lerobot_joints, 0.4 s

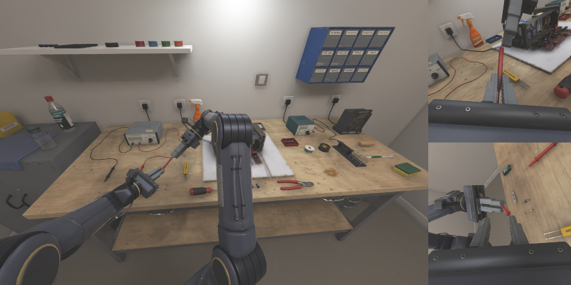R joints 17 27 -24 74 46 98 119, 481 -335 176, 17 83 -53, 40 -55 -74, 32. L joints -50 55 -26 91 117 49 25, 498 -256 128, 25 -94 -24, -93 -16 -34, 7. Torso joints 446. Camera 30 -68 615, 52 -61 -60, -76 -65 0
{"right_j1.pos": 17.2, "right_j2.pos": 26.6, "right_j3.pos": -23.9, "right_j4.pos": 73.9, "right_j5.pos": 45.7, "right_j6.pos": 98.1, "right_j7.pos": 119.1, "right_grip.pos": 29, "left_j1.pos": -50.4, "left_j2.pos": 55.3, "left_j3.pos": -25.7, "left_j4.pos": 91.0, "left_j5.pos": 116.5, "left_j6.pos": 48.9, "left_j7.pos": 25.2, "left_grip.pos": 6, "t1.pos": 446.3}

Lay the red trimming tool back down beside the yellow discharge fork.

{"right_j1.pos": 19.8, "right_j2.pos": 23.6, "right_j3.pos": -26.4, "right_j4.pos": 65.5, "right_j5.pos": 34.3, "right_j6.pos": 106.4, "right_j7.pos": 111.9, "right_grip.pos": 29, "left_j1.pos": -58.3, "left_j2.pos": 58.2, "left_j3.pos": -23.6, "left_j4.pos": 87.3, "left_j5.pos": 124.5, "left_j6.pos": 29.0, "left_j7.pos": 34.8, "left_grip.pos": 0, "t1.pos": 446.3}
